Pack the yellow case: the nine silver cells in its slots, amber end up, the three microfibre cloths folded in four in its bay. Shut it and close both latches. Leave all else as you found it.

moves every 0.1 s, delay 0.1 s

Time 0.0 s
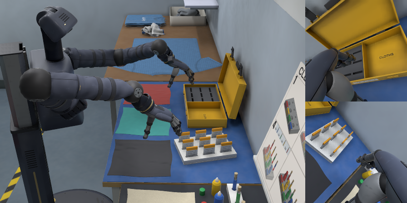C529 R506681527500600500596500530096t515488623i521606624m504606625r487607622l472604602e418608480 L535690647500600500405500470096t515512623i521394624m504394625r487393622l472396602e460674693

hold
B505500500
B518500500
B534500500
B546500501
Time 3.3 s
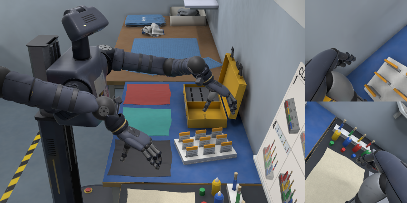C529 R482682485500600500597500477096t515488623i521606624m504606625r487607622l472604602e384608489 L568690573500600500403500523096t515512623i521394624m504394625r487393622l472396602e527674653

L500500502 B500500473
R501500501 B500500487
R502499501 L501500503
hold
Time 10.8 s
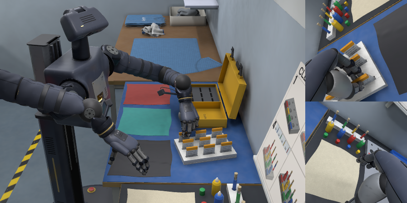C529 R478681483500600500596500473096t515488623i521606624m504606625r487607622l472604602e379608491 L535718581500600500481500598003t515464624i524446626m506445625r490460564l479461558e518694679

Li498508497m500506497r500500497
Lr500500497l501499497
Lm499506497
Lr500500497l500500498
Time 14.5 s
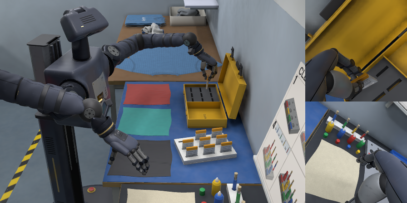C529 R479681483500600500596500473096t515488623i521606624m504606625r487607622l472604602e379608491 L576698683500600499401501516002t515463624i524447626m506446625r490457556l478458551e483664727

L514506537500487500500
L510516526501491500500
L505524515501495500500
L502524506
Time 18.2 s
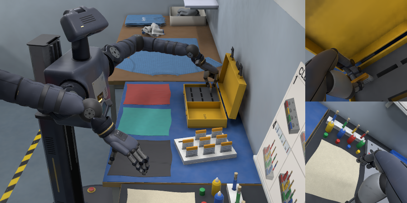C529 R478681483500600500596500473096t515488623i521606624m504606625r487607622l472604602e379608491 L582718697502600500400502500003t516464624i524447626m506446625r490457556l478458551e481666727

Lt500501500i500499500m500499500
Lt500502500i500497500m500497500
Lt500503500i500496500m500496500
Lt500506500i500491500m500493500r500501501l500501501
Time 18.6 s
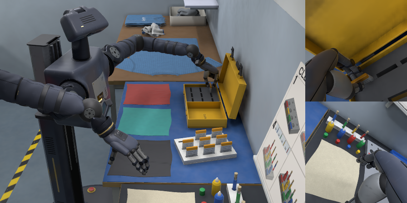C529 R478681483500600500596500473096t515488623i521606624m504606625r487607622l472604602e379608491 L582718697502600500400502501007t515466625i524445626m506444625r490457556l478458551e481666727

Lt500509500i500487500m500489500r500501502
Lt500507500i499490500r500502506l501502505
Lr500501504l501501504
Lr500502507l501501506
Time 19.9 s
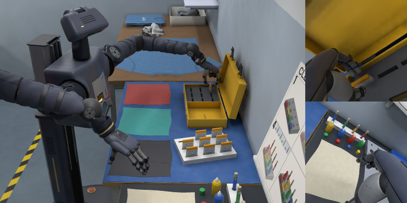C529 R478681483500600500596500473096t515488623i521606624m504606625r487607622l472604602e379608491 L582712697502600500400502501028t515475625i523432626m506432625r490460566l478461560e481665727

L496472482500506500500
L493479469500511500500
L492488460500513500500
L491496456500515501500
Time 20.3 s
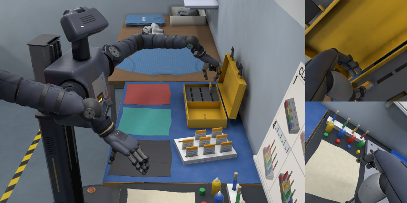C529 R478681483500600500596500473096t515488623i521606624m504606625r487607622l472604602e379608491 L579703688502600500401502512028t515475625i523432626m506432625r490460566l478461560e483666727

L491500455500515501500
L491501455500515500500
L491501455500515500500
L490500455500515500500
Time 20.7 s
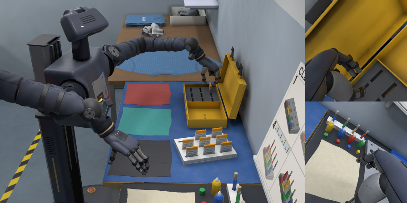C529 R478681483500600500596500473096t515488623i521606624m504606625r487607622l472604602e379608491 L574703669502600500406502533028t515475625i523432626m506432625r490460566l478461560e488670724

L490500455500515500500
L491500455500515500500
L491500455500515501500
L491500455500516501500e521508484
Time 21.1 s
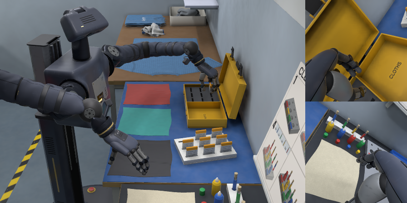C529 R478681483500600500596500473096t515488623i521606624m504606625r487607622l472604602e379608491 L570703649502600500416501554028t515475625i523432626m506432625r490460566l478461560e496676717

L491500455500516500500e520509483
L491500456500515500500
L490501456500515501500
L490500455499515500500
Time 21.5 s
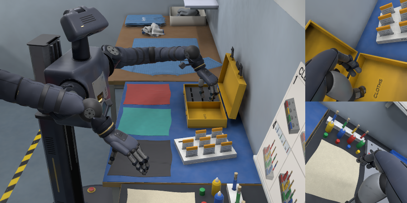C529 R478681483500600500596500473096t515488623i521606624m504606625r487607622l472604602e379608491 L565703630501600500430500572028t515475625i523432626m506432625r490460566l478461560e505680708

L491500455499515500500
L491500455500515500500
L491500455500515500500
L491500455500515500500
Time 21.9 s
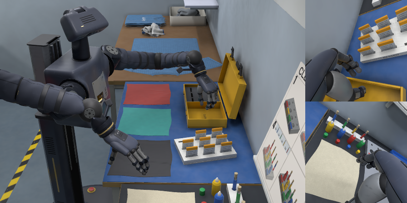C529 R478681483500600500596500473096t515488623i521606624m504606625r487607622l472604602e379608491 L560703611501600500448500586028t515475625i523432626m506432625r490460566l478461560e514684695

L491500456500515500500
L490501456500514500500
L491508458500514500500
L492516463500512500500
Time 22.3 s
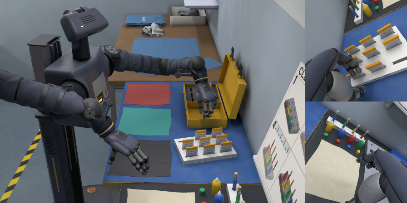C529 R478681483500600500596500473096t515488623i521606624m504606625r487607622l472604602e379608491 L555704590501600501471500596028t515475625i523432626m506432625r490460566l478461560e521686681

L495525477499508500500
L498530491
L500528499e495509503
L500520501500500500500e496506503
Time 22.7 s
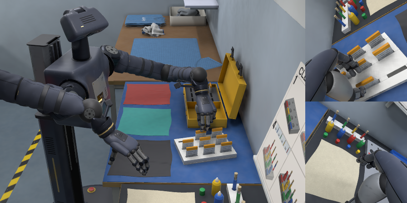C529 R478681483500600500596500473096t515488623i521606624m504606625r487607622l472604602e379608491 L553716583500600500478500597028t515475625i523432626m506432625r490460566l478461560e520691677

L500511501e497504503
hold
hold
hold
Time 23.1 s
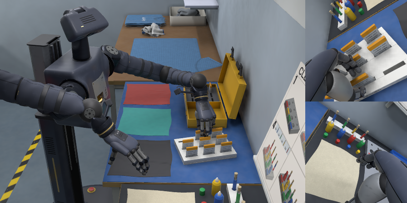C529 R478681483500600500596500473096t515488623i521606624m504606625r487607622l472604602e379608491 L553719584500600500478500598028t515475625i523432626m506432625r490460566l478461560e519692677

hold
Lt500495500i500506500m500504500
Lt500494500m500505500
Lt500494500i500507500m500505500
Lt500495500i500507500m500505500
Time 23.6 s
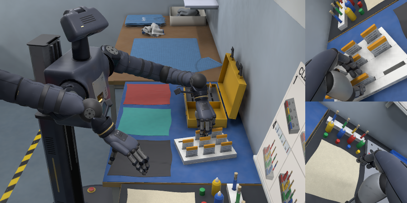C529 R478681483500600500596500473096t515488623i521606624m504606625r487607622l472604602e379608491 L553719584500600500478500598018t515470625i523437626m506436625r490460566l478461560e519692678

Lt500495500i500507500m500505500
Lt500495500i500507499m500505500
Lt500495500i500507499m500505500
Lt500495500i500506500m500505500
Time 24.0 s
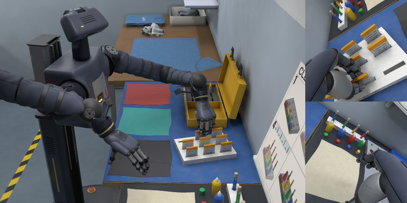C529 R478681483500600500596500473096t515488623i521606624m504606625r487607622l472604602e379608491 L553719584500600500478500598005t515465625i524445626m506443625r490460566l478461560e519692678

Lt500500499i500501500m500505500
Li500500499m500505500
Lt500493498i499506498m500501499
Lt501485496i499505498m500501498r500500498l501500498
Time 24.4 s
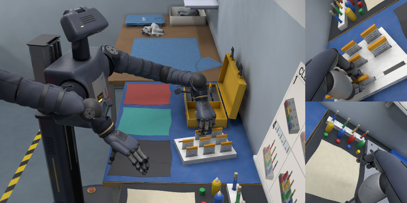C529 R478681483500600500596500473096t515488623i521606624m504606625r487607622l472604602e379608491 L553719584500600500478500598004t515466625i524449626m506446625r490460566l478461560e519692678

Lt502480494i499505497m500503497r500500497
Ll501500497
Lt502483495i498506497r500500497l501500497
Lr500500497
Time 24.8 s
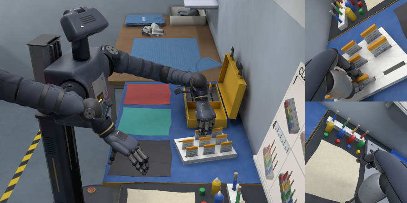C529 R478681483500600500596500473096t515488623i521606624m504606625r487607622l472604602e379608491 L553719584500600500478500597002t515464625i524448626m507446625r490460563l479461557e519692678

hold
Lr500500497l500500498
L500500500
L500499500
L500493500r499499498l500499498
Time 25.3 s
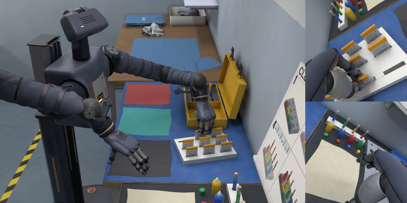C529 R478681483500600500596500473096t515488623i521606624m504606625r487607622l472604602e379608491 L553719584500600500478500597002t515464625i523448626m507446625r491460559l479461554e519692677

L500484500
L500474500
L499468500r500499499l500499499
L500462501
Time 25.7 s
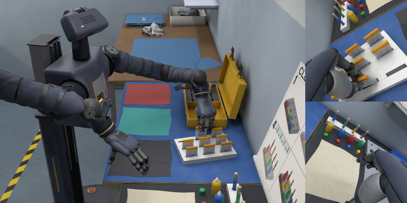C529 R478681483500600500596500473096t515488623i521606624m504606625r487607622l472604602e379608491 L553711584500600500478500598002t514464625i523449626m507445625r490459558l479460552e521688676

L501459505500498500500
L504466517500493500500i499505498m499505498r500499499l500499499
L507478530500488501500
L509489539500486500500
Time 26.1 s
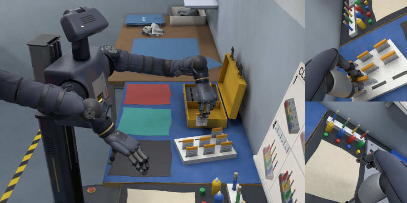C529 R478682483500600500596500473096t515488623i521606624m504606625r487607622l472604602e379608491 L554696588501600500471500596002t514464625i523449626m506445625r490458557l478459551e522681680

L510497542500485500500
L510501542500484500500t505483495r500499499
L510501541500484500500
L510501542500484500500
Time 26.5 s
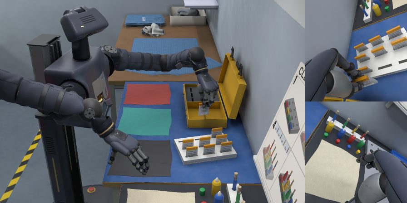C529 R479681483500600500596500473096t515488623i521606624m504606625r487607622l472604602e379608491 L559694606501600500450501587002t514464625i523449626m506445625r490458556l478458551e516681694

L509501542500484500500
L509502542501484500500
L510501542501484500500
L510501541500484500500e480490524
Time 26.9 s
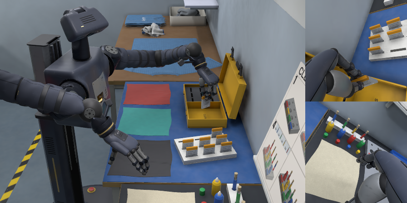C529 R478681483500600500596500473096t515488623i521606624m504606625r487607622l472604602e379608491 L564695624501600500431501572002t514464625i523449626m506445625r490457555l478458551e508679705

L510501541500484500500
L510501542500484500500
L510501542500483500500
L510501542500483500500
